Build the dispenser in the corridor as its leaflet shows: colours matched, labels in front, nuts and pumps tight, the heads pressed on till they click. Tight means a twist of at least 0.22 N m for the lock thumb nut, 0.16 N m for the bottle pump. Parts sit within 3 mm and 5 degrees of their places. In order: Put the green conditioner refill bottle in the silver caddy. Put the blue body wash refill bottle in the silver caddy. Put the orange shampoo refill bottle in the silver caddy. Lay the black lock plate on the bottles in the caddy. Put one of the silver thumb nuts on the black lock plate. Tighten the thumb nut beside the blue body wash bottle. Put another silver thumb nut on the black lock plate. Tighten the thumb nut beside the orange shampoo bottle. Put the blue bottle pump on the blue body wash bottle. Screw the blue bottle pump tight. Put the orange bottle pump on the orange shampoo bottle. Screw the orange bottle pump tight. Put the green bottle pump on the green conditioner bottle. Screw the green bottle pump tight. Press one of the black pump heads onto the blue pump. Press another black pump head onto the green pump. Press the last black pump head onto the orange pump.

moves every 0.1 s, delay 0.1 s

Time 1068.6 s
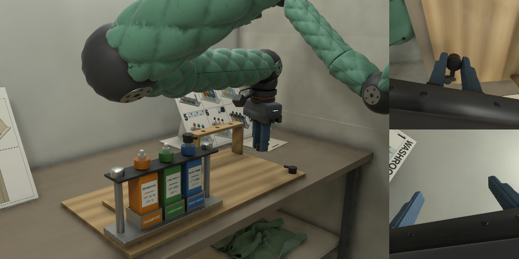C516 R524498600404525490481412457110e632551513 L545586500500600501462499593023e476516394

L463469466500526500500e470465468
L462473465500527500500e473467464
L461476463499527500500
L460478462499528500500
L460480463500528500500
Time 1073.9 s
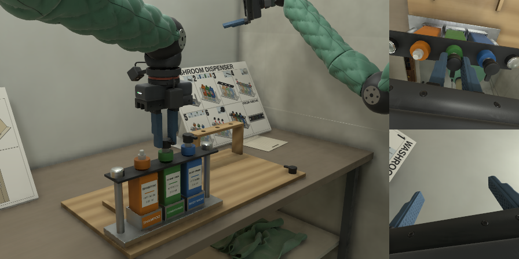C516 R524498600404525490481412457110e632551513 L487568449500600500579500561023e453478332

hold
hold
L502493500
L502482501
L509474507
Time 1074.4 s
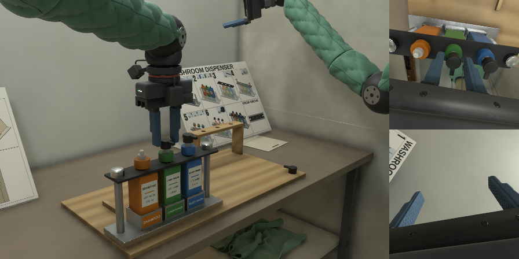C516 R524498600404525490481412457110e632551513 L487566449500600500579500561033e453477332

L524474518500498501500
L539484528
L546497534500497500500e500514553
L548507536500497500500
L546511535500497500500
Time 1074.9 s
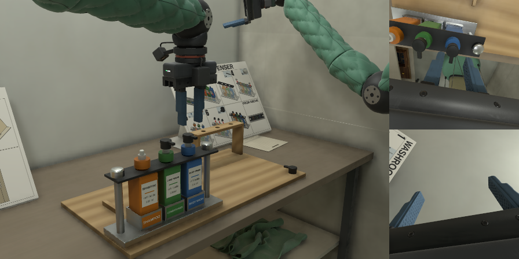C516 R524498600404525490481412457110e632551513 L502559461500600500577500564033e452478345

L548513534500497500500
L547512533500496500500
L547512534500496500503
L547512534501496500500
L547512534501496500503e520520555
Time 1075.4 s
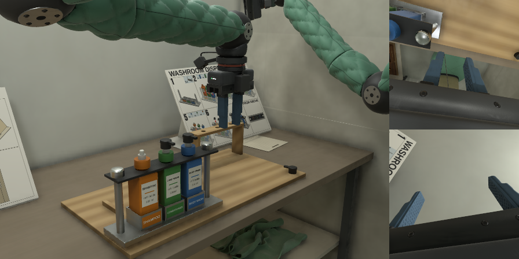C516 R524498600404525490481412457110e632551513 L525566479500600499572500569037e457490372

L547512535501496500500
L545511535500497500500
L547512535500497500500
L547513534500496500500
L545516533501496500500
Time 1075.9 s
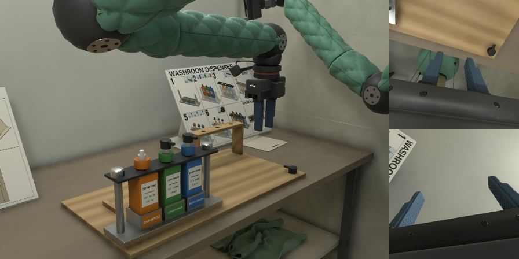C516 R524498600404525490481412457110e632551513 L549573497500600499568501573037e468500399

L543521531501497500500
L540527529501497500500
L535535525501497500500
L527543519501497500500
L518545512
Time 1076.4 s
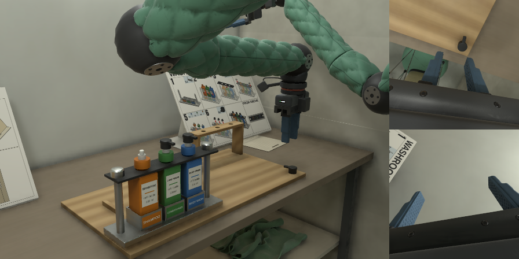C516 R524498600404525490481412457110e632551513 L569587513500600500563500577037e485511419

L509539505501499500500
L502525501
L500512498
hold
hold
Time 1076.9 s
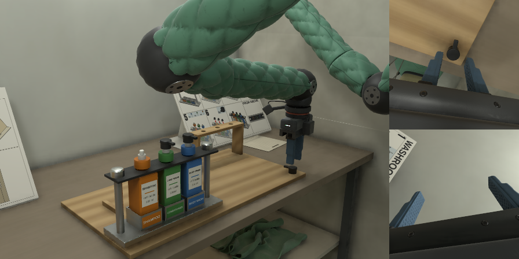C516 R524498600404525490481412457110e632551513 L573602516500600500562500578037e494519421

hold
hold
hold
L499498498
hold
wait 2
